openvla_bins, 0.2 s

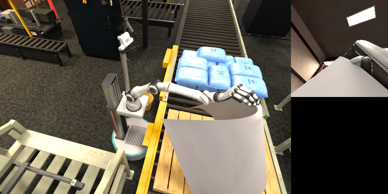R 619 25 854, 70 49 -51, 0 -72 -69, 0, tips 21 52 178, 28 70 178, 6 71 177, -17 67 171, -39 73 155. Camera 2328, -1 -65 -76

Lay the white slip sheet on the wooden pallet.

145 125 152 139 143 112 0 128 128 128 128 128 128 128 128 128 128 128 128 128 128 128
